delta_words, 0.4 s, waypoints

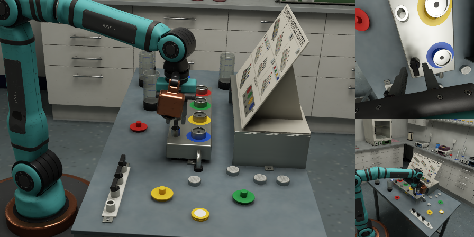R 8 641 1302, 0 100 0, 100 0 -7, 34. Base. Camera 753, 1 44 90, 100 -2 0

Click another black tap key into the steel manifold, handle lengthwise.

R left 30 up 26 near 44 B500500500
